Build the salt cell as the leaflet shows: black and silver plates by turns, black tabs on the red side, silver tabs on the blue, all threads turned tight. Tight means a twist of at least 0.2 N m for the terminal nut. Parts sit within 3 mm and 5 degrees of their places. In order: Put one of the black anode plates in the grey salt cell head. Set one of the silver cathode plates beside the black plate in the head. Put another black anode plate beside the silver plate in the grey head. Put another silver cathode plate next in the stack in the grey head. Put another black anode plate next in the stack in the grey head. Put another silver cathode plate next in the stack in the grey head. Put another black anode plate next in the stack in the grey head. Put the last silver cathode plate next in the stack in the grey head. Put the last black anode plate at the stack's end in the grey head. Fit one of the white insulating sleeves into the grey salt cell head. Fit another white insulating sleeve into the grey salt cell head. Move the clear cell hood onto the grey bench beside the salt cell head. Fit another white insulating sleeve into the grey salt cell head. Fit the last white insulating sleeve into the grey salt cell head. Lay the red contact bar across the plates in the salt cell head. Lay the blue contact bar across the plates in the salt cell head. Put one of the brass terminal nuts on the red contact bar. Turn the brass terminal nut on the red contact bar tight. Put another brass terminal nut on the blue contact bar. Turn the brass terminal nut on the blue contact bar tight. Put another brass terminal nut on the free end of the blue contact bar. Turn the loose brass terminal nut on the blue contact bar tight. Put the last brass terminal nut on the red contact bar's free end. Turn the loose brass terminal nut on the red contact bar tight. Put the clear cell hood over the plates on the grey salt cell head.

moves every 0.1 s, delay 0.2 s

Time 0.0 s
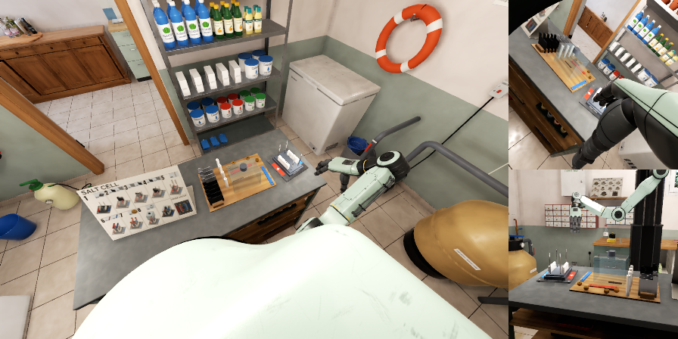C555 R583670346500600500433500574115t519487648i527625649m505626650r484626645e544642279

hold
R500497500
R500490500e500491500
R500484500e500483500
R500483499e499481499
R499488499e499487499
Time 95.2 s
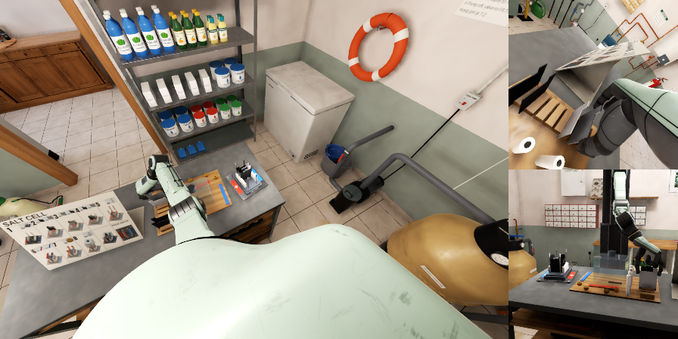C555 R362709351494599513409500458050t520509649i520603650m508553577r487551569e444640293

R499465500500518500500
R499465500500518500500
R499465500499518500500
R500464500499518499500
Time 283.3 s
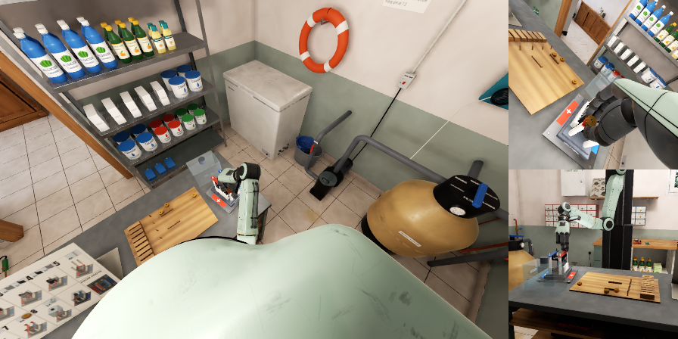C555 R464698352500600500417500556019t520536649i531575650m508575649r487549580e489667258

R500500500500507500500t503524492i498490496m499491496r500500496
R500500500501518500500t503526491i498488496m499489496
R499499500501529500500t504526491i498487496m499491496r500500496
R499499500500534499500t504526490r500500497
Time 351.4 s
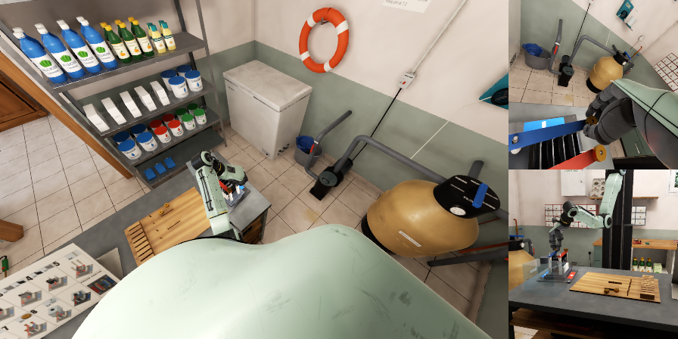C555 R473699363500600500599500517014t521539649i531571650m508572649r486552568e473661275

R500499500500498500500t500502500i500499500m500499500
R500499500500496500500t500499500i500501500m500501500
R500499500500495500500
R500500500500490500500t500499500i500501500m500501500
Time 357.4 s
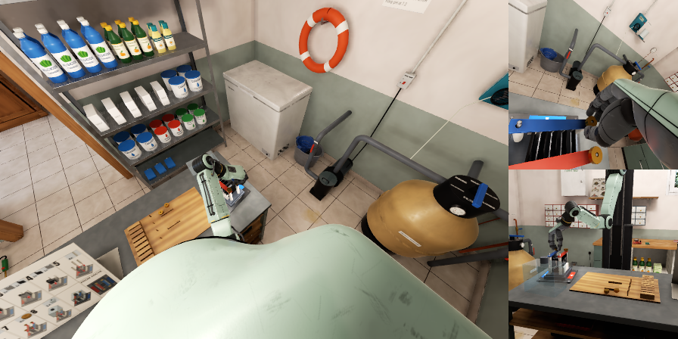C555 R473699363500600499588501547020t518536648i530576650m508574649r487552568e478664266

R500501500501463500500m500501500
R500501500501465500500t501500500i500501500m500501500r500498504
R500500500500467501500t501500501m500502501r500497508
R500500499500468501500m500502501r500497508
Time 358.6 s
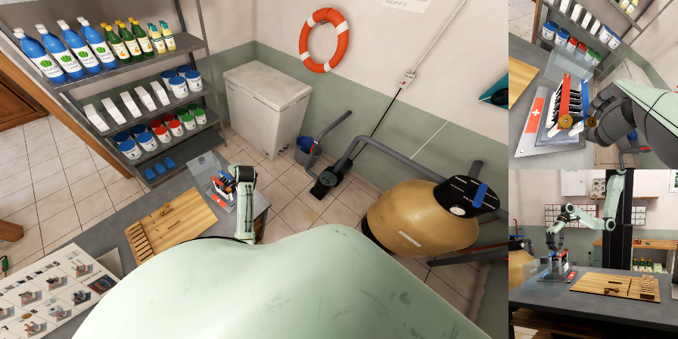C555 R473698363501600500452500588027t520533649i530579650m508579650r487549579e489667259

R501500500499462500500
R501500500499460500500t500504500i500497500m500498500
R500500500499458500500t500506500i500494500m500495500
R500500500499458500500t500506500
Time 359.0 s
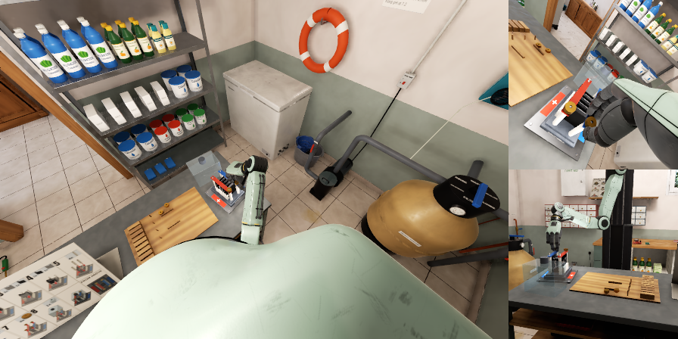C555 R473698363501600501416500555027t520533649i530579650m508579650r487549579e492664268

R500499500498474500500t500501500i500495500m500495500
R499499500498496500500t500507498i500498499m500499499
R499500499499519500500t500515496i499494498m500496498r500500497
R500500499500536500500t501517495
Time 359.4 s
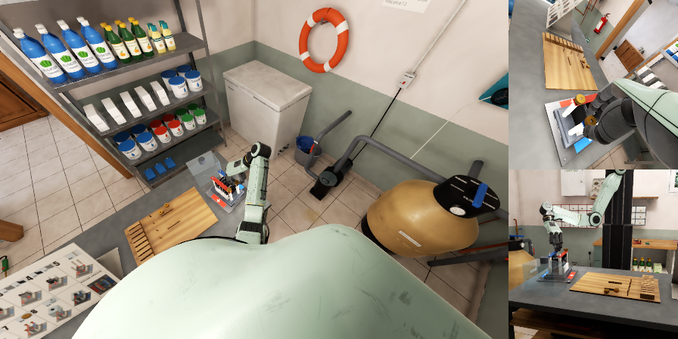C555 R473698363500600500400500503019t520536650i531574651m508573650r487549579e494658283

R499499499500542500500t501513496i499496498m500498499r500500496
R498499500500543500500t503513496i499495498m500497499r500500497
R498500500500541500500t504514496i499494498m500496498r500500497
R498499500501538500500t505518494i499492497m500494497r500500497
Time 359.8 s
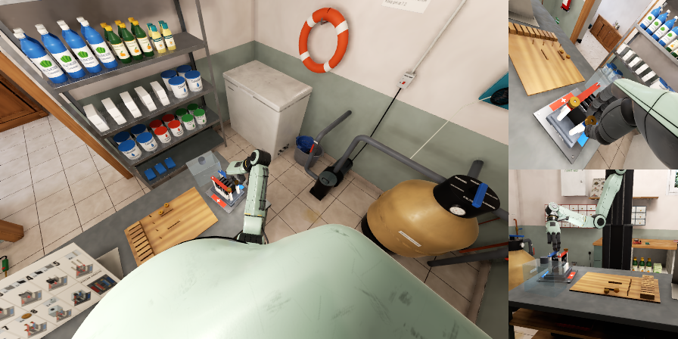C555 R473699363500600499415501553015t518539648i531573650m508573649r487549576e491665268

R498499500501536500500t505521493i499491497m500493497r500501497
R498499501501534500500i498490497m500492497r500501497
R498499501501533499500t505522493r500501497
R498499501501532499500r500501497
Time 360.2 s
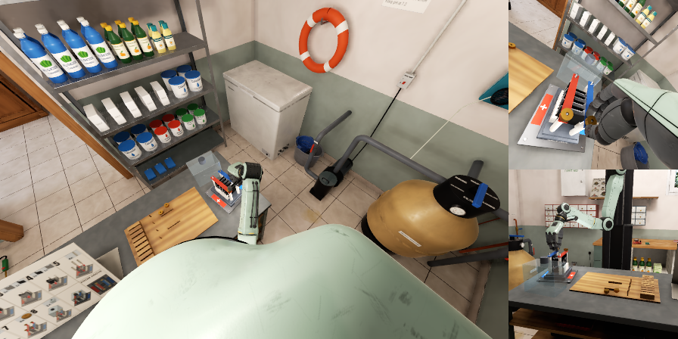C555 R473699363500600499452501588014t518539648i531572649m508572648r487549572e489667257

R499499501501532500500t506521493
R499499501500532500500t506520494i498491497m499493497r500501498
R499499501500532500500
R499499501500533499500t505518494i499492497m499494497r500501499
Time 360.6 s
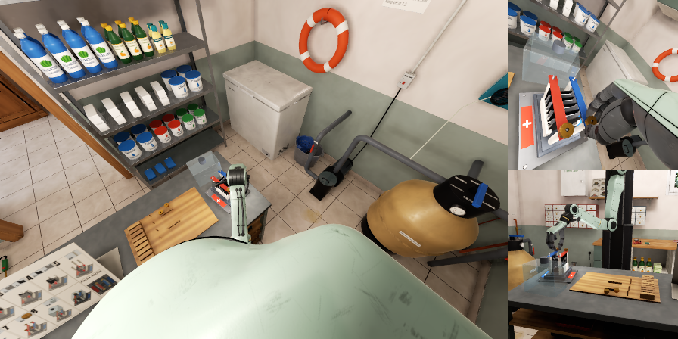C555 R473699363500600500499500600014t518539648i531572650m508572649r487550569e487668252

R499499501500534499500t505518495m500495498
R499499502500535499500t505517495
R499499502500537500500
R499499502500539500500
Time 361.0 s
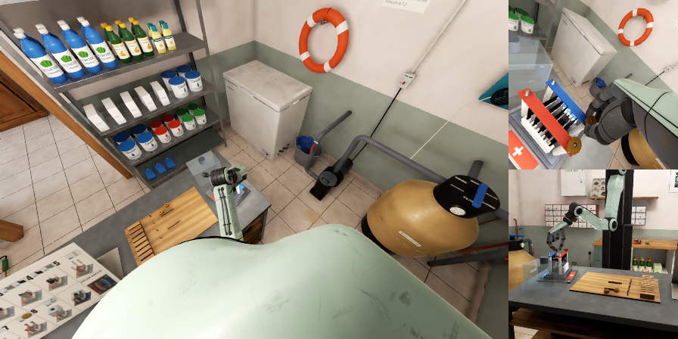C555 R473699363500600500553500585014t519539648i531572649m507572648r487551567e482667257

R499499502500541499500
R499499502500543499500
R500499501500535499500
R500498501499518499500
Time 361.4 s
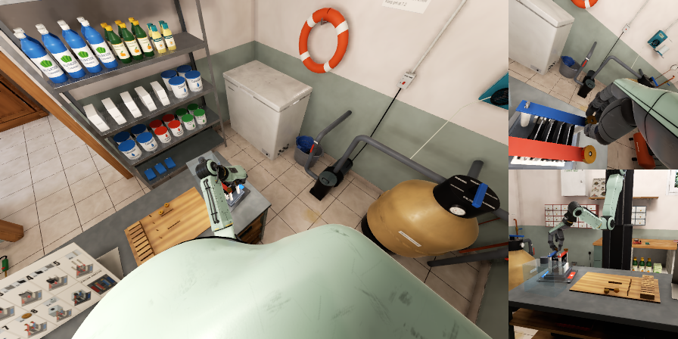C555 R473699363500600500588500547014t520539648i531572649m508572648r487551567e477664267

hold
R501499501
Rt505516496
R500499501500499500500t502509498i499495499m500497499
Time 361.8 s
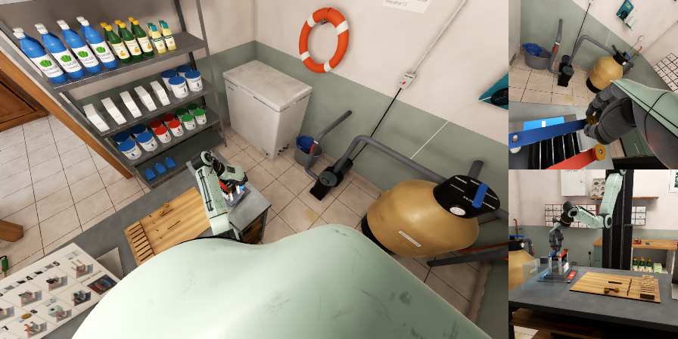C555 R473699363500600500599500517014t520539648i531572649m508572649r487551567e473661275

R500499501500498500500t500501500i500499500m500499500
R501499501500496500500t500499500i500501500m500501500
R501499501500495500500
R500500501500488500500t500500499i500501500m500502500
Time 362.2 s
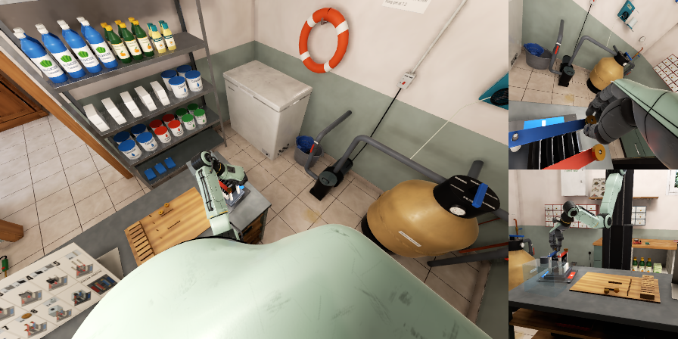C555 R473699363500600500598500519016t520538649i532573650m508572649r487551567e474661275

R500500501500473500500t500500499i500502500
R500500500500462500500t500497500i500504500m500504500
R500500499501460500500t500497500
R501500498501462500500
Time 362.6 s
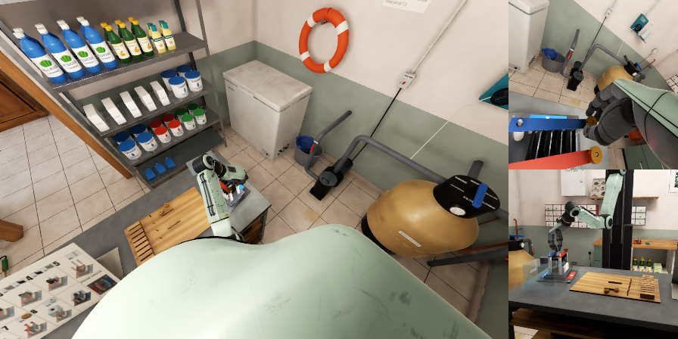C555 R473698363500600499588500548020t520536649i532575650m507575649r487551567e478664266

R501500499501463501500i500501500r500499503
R500500500501465501500i500501500r500499506
R500500500500467500500i499501500m501501500r500499506
R500500500500467500500m501501501r500499507
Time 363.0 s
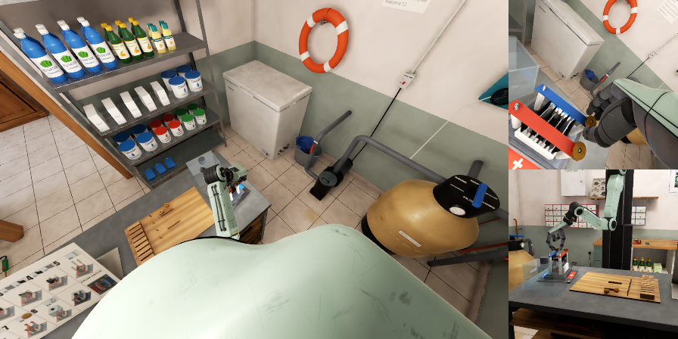C555 R473698363500600499547500588025t520533649i531578650m507578649r487551569e484668255

R500500500501468501500r500499506
R500501499500469501500r500498505
R500500499500469501500r500499503
R500500500500468501500
